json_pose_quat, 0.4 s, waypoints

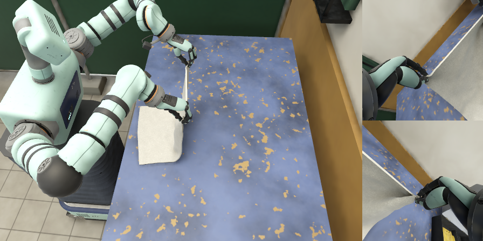R 551 -124 309, 15 -4 -99, 98 -9 16, 0, tips 15 35 103, 18 50 106, 5 45 104. L 552 119 309, 16 -7 -98, -97 16 -17, 0, tips 13 -39 102, 18 -47 105, 2 -43 103. Base. Camera 612 -588 979, -8 56 -82, 100 8 -4
{"right": {"position": [0.551, -0.124, 0.309], "rotation": [0.068, 0.737, 0.672, 0.041], "gripper": 0.000, "thumb": [0.015, 0.035, 0.103], "index": [0.018, 0.050, 0.106], "middle": [0.005, 0.045, 0.104]}, "left": {"position": [0.552, 0.119, 0.309], "rotation": [0.037, -0.643, 0.761, -0.079], "gripper": 0.000, "thumb": [0.013, -0.039, 0.102], "index": [0.018, -0.047, 0.105], "middle": [0.002, -0.043, 0.103]}, "base": [0.000, 0.000, 0.000]}

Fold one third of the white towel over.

{"right": {"position": [0.606, -0.125, 0.261], "rotation": [0.062, 0.737, 0.672, 0.036], "thumb": [0.019, 0.069, 0.082], "index": [0.016, 0.022, 0.091], "middle": [0.004, 0.034, 0.098]}, "left": {"position": [0.607, 0.119, 0.261], "rotation": [0.026, -0.643, 0.762, -0.073], "thumb": [0.018, -0.069, 0.082], "index": [0.016, -0.024, 0.092], "middle": [0.004, -0.036, 0.099]}}
